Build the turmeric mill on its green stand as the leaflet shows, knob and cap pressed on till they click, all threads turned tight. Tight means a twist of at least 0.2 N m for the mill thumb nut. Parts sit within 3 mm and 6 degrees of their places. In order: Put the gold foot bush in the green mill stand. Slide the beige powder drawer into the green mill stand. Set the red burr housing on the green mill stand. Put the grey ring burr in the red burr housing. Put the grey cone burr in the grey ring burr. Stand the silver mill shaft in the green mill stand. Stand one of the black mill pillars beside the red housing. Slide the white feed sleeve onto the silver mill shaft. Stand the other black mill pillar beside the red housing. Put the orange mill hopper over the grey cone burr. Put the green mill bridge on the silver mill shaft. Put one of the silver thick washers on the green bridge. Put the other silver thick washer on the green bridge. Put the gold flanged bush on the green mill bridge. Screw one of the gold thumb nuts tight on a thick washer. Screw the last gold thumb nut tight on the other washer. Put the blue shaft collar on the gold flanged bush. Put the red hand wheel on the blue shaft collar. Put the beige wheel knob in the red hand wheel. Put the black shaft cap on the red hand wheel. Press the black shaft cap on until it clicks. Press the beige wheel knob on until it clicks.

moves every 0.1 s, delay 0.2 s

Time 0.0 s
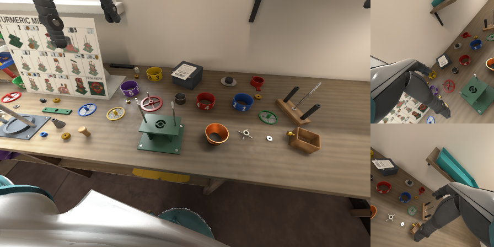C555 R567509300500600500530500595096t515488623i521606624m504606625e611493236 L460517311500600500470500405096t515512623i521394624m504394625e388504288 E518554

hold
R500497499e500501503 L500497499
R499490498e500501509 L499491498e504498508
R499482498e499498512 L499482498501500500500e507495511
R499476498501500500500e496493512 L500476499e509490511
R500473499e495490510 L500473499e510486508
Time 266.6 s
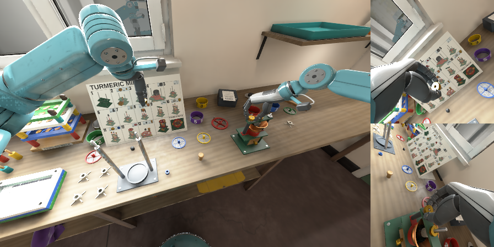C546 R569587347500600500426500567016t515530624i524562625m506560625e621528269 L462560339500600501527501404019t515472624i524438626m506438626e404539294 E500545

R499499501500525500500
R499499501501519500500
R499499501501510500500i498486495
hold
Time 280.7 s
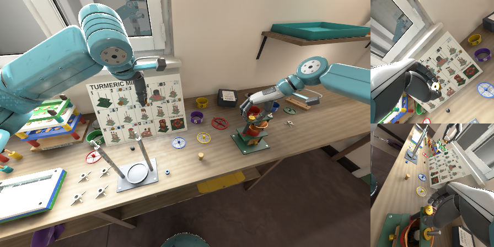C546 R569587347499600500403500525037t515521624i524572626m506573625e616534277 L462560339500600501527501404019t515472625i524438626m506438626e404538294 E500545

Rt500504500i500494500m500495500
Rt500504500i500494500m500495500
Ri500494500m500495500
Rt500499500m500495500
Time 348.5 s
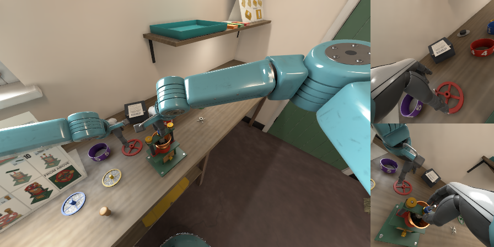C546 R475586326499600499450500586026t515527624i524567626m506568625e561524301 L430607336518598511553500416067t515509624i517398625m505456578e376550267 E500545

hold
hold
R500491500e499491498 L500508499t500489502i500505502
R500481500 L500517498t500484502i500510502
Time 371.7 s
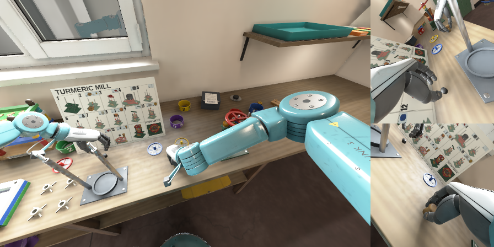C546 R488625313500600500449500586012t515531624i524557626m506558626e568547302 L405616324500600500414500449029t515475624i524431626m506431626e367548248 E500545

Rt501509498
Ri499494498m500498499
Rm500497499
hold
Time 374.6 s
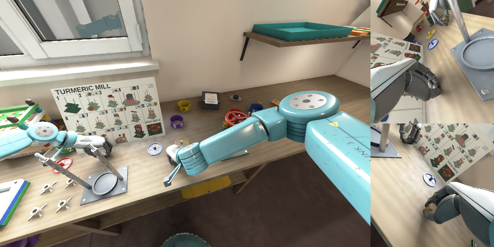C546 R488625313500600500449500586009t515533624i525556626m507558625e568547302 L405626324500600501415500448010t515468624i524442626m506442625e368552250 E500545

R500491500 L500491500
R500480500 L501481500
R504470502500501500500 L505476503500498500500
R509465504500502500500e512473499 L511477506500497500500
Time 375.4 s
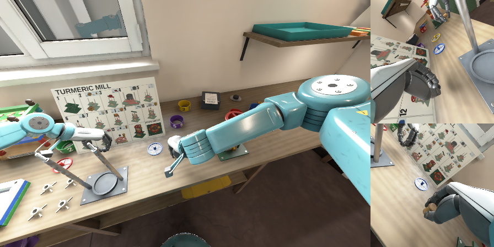C546 R492610314500600501451499587009t515533624i525556626m507558625e573537302 L410615327500600501417500444010t515468625i524442626m506443625e368549250 E500545

R540465517500504499500 L544476523500490500500
R541466517499504499500 L544476523500490500500
R542468517499504500500 L545476522500490500500
R543470518500504500500e536486475 L547476521500490500500
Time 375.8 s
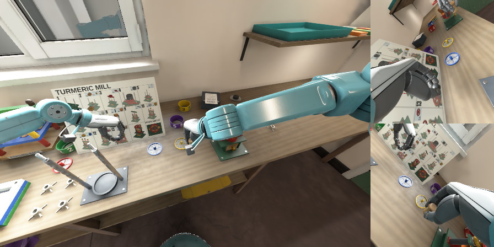C546 R507595321500600501456499590009t515532624i524556626m507557625e589526296 L426606336500600500424500434010t515468625i524442626m506443625e372548260 E500545

R543471518500504500500e531487473 L548476518500490500500
R544471518500504499500e530490473 L548476515500490500500
R544472518500504500500e526494474 L548476512500490499500
R544472519500504500500t503510498m499498500 L549475509501490499500
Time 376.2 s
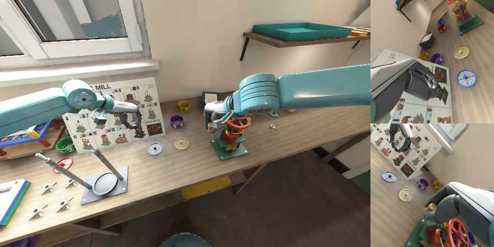C546 R527580329500600500462500592009t515532624i524556626m507557624e607519282 L448594345499600500436499423010t515468625i524442626m506443625e383545277 E500545

R545475519500504500500 L549476505501490500500
R545477518500504499500 L550476503500490500500e536485527
R542482517500504499500 L550476501500490500500e538483525
R537487515500503500500 L550476497500490500500e539483522
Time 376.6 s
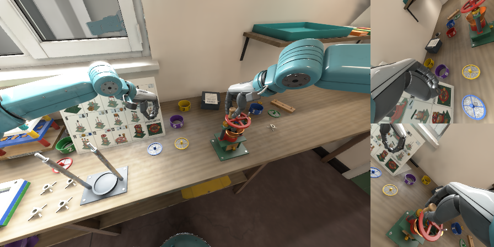C546 R543570336500600500466500594009t515532625i524556626m506557625e615518275 L465585349499600501446500416010t515468625i524442626m506443625e393542286 E500545

R531495513500503500500 L550477494500490500500e543483520
R524502510 L549477494501491499500
R515509506500502499500 L547478494501491499500
R508512504 L543480494500492500500
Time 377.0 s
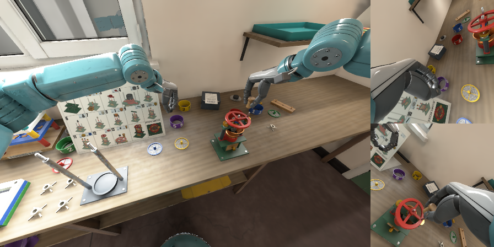C546 R559565342500600500471500596009t515533625i524556626m506557625e620520269 L486575348499600500458500409010t515468625i524442626m506443625e409535296 E500545

R503508502 L537483495500493500500
L531486496500494500500
L523489497500495500500
L516492498500497500500
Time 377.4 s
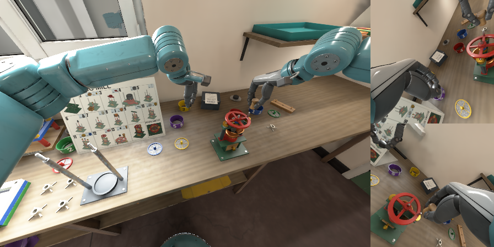C546 R563568344501600500472500596009t515533625i524556626m506557625e621522268 L506567346499600500470500404010t515468625i524442626m506443625e430528301 E500545

R500500500 L508496499
hold
hold
hold
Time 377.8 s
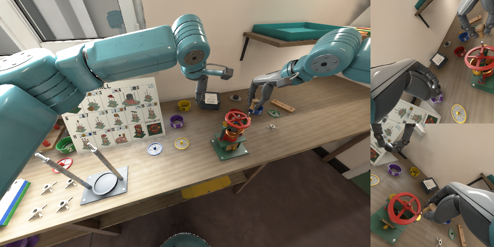C546 R563568344501600500472500596009t515533625i524556626m506557625e621522268 L512564345499600500474500403010t515468625i524442626m506443625e435527301 E500545

R499502500501500500500
R499505500
R499506500501500501500
R499506500501500501500
R499505500502500500500
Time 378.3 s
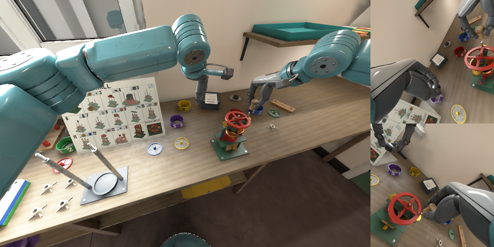C546 R563569344501600501472499596009t515533625i524556626m506557625e621522268 L512564345499600500474500403010t515468625i524442626m506443625e435527301 E500545

R499506500
R500506500501500500500
R500506500501500500500t502510497m501499499
R500505500
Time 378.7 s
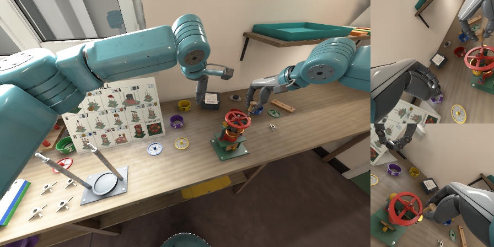C546 R563572344500600503472497596009t515533625i524556626m506557625e621523268 L512564345499600500474500403010t515468625i524442626m506443625e435527301 E500545

R500505500
R500506500
R500506500
R500506500
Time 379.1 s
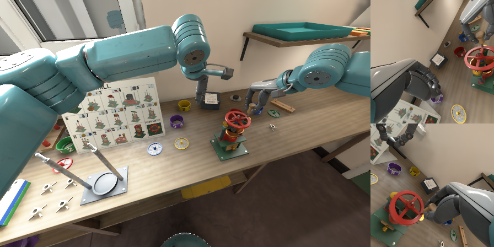C546 R563574344500600504472496596009t515533625i524556626m507558625e622524268 L512564345499600500474500403010t515468625i524442626m506443625e435527301 E500545

R500506500
R500506500
R500505500
R500505500
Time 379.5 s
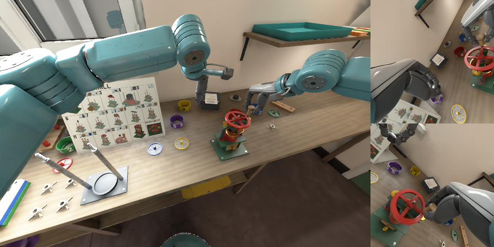C546 R563577344500600504472496596009t515533624i524556626m507558625e622525268 L512564345499600500474500403010t515468625i524442626m506443625e435527301 E500545

R500505500
hold
hold
hold
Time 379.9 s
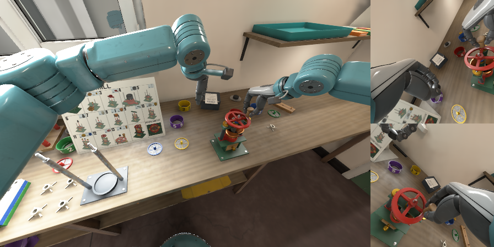C546 R563579344500600504472496596009t515533624i524556626m507558625e622526268 L512564345499600500474500403010t515468625i524442626m506443625e435527301 E500545

Rt501505499i499496499m500499500
Rt500501500i500499500m500499500
R500501500t500499500i500501500m500501500
Rt500498500i500501500m500502500
Rt500498500i499502500m500503500
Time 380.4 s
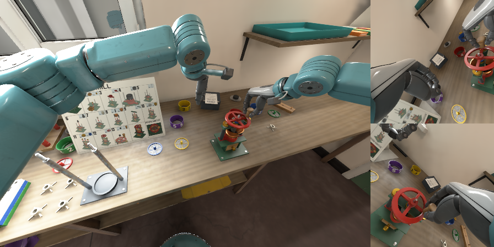C546 R563579344500600504472496596011t515532625i525557627m507558625e622526268 L512564345499600500474500403010t515468625i524442626m506443625e435527301 E500545

R500500500t500497500i499503500m500503500
Rt500493500i499512499m500509500
Rt501490500i500513499m500512500
Rt501493500i500512499
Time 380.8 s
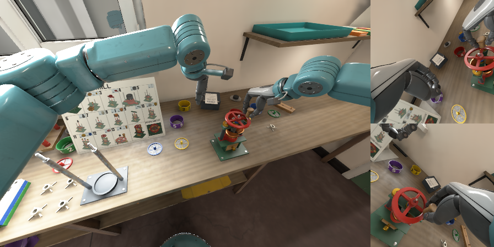C546 R563579344500600504472496596016t515529625i524559627m507561625e622527268 L512564345499600500474500403010t515468625i524442626m506443625e435527301 E500545

hold
Ri500502500
hold
hold
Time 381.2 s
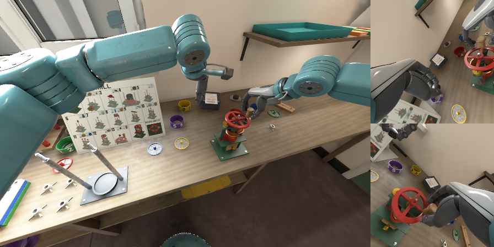C546 R563579344500600504472496596037t515521625i524572626m507573625e622526268 L512564345499600500474500403010t515468625i524442626m506443625e435527301 E500545

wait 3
R500492500
R500483500t500504500i500497500m500497500e499491498
R500474500t500505499i500498499m499498499e498487498
R500469500500501500500t500509498i500496499m499496499
R500470500498501500500t500502500i500499500m500499500
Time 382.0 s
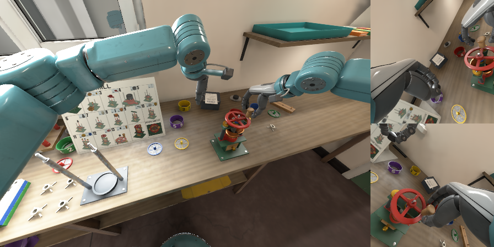C546 R563575345500600504472496596034t515522625i524571626m507571625e622524268 L512564345499600500474500403010t515468625i524442626m506443625e435527301 E500545

R500473500497501500500t500504499i500498500m500498500
R500479500498501500500t500505499i500497500m500498500
R500484500498501500500t500498500i500500501m500499500
R500492500i500501501
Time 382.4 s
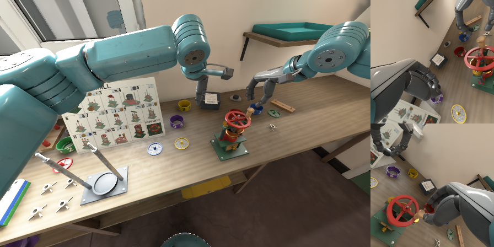C546 R563563344500600501474499596026t515528624i524568625m506569625e620519268 L512564345499600500474500403010t515468625i524442626m506443625e435527301 E500545

Ri500502500
R500500500
hold
hold
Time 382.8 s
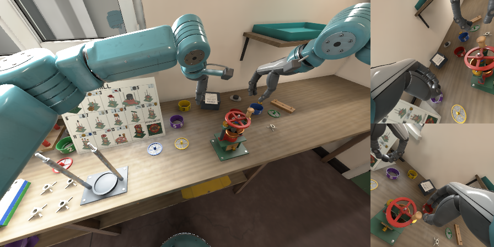C546 R563560344500600500474500597028t515526624i524569626m506568625e620519268 L512564345499600500474500403010t515468625i524442626m506443625e435527301 E500545

B500496500
B499486501
Lt502490498i500504499 B498471503
B496457504
B495447504
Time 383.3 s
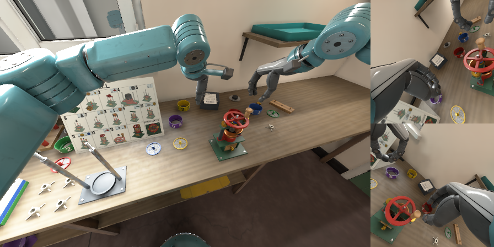C546 R563559344500600500474500597028t515525624i524569625m506568625e619519268 L512564345500600500474500403010t515468625i524442626m506443625e435527301 E500545

B495443504
B496443505
B496449505
B497459504
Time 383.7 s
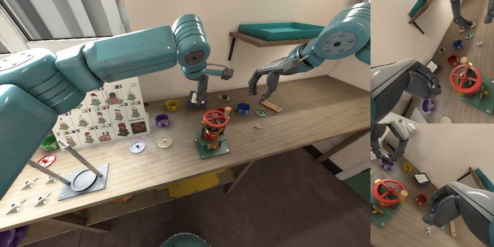C546 R563560344500600500474500597028t515525624i524569625m506568625e617519268 L512564345499600500474500403010t516467625i525442626m506442626e432527302 E500545

B498472502
B499487501
hold
hold
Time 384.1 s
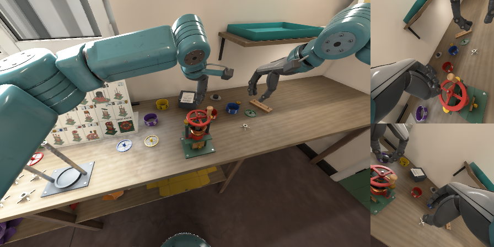C546 R563560344500600500474500597028t515525624i524569625m506568625e618519268 L511564345499600500474500403010t516467625i525442626m506442626e434527301 E500545

hold
hold
hold
hold
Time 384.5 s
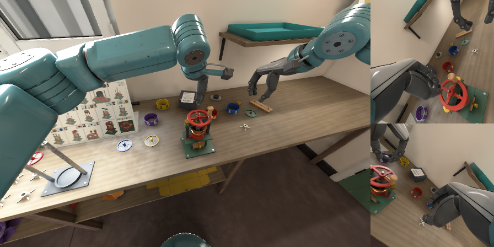C546 R563560344500600500474500597028t515525624i524569625m506568625e620519268 L512564345499600500474500403010t516467625i525442626m506442626e435527301 E500545

L502507499
L505515498
L505518498
L502515500
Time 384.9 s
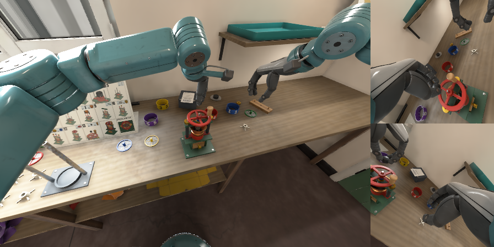C546 R563560344500600500474500597028t515525624i524569625m506568625e620519268 L512566345499600500474500403010t516467625i525442626m506442626e435527301 E500545

L501509500500501499500
L500503500
hold
hold
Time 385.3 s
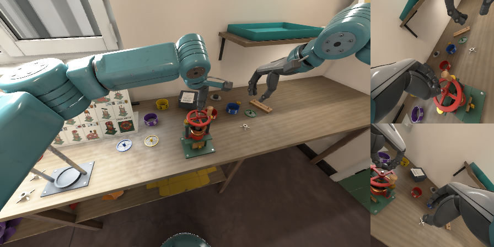C546 R563560344500600500474500597028t515525624i524569625m506568625e620519268 L513571344500600500473500404010t516467625i525442626m506442626e436531302 E500545

L500500500
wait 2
Lt500491497i498506498m500503499
hold
L499500500
hold
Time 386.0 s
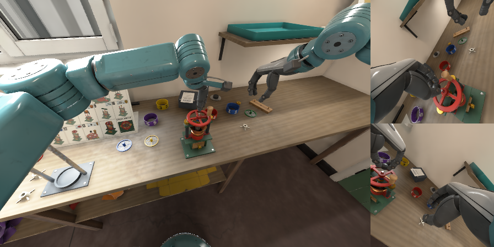C546 R563560344500600500474500597028t515525624i524569625m506568625e620519268 L513571344500600500473500404010t516467625i525442626m506442626e435531302 E500545

hold
hold
L500501500
L499503500500500501500
L499505499
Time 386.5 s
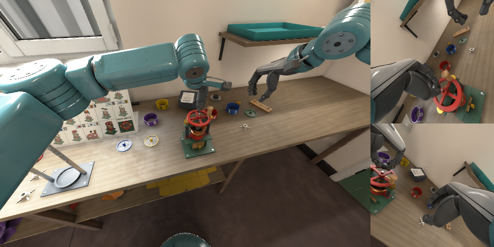C546 R563560344500600500474500597028t515525624i524569625m506568625e620519268 L513571344500600500473500404010t516467625i524442626m507442626e435531302 E500545

L499506499
L499506500
L499506500
L500506500500499500500
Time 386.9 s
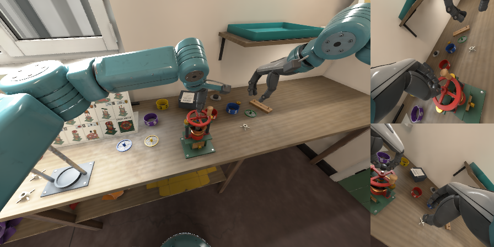C546 R563560344500600500474500597028t515525624i524569625m506568625e620519268 L512573344499600500473500404010t516467625i524442626m507442626e435532302 E500545

L500505500500499501500
L500505500
L500505500
L500506500
